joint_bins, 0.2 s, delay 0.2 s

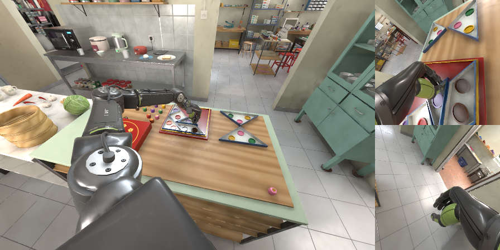R joints 98 119 -88 137 -107 68 -144, 288 -444 186, 0 0 -100, 97 -25 0, 15, tips 15 32 125, 21 62 125, 4 62 125, -12 62 122, -27 64 109. L joints 71 78 -86 84 93 -39 -13, 500 480 48, -1 4 -100, -96 26 2, 0, tips 16 -41 124, 22 -54 125, 5 -52 124, -12 -49 121, -27 -51 110. Torso joints 415. Base. Head 49 43. Camera 76 63 569, 48 55 -68, 75 -66 0

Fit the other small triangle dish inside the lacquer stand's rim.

128 128 128 128 128 128 128 39 128 128 128 128 128 128 128 128 128 128 128 128 128 128 128 127 129 128 128 129 129 127 0 128 128 128 128 128 128 128 128 128 128 128 128 128 128 128 128 128 128 128 128 128
